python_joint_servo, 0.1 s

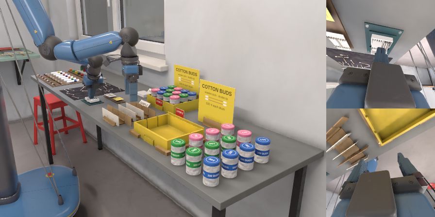R joints 26 16 89 0 -105 -26, 483 -416 162, 0 0 -100, 0 -100 0, 94. L joints -38 6 75 -14 -102 -33, 352 69 33, -14 40 -90, -94 -34 0, 1. Torso joints 736. Base. Camera 275 -1599 511, 26 91 -32, 96 -28 -1
right.servo_j([0.461, 0.275, 1.559, 0.000, -1.834, -0.461])
right.gripper.move(0.094)
left.servo_j([-0.661, 0.112, 1.301, -0.236, -1.786, -0.567])
left.gripper.move(0.001)
torso.move(0.736)
base.move(0.000, 0.000, 0.000)

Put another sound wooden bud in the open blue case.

left.servo_j([-0.661, 0.116, 1.279, -0.234, -1.767, -0.561])
left.gripper.move(0.000)
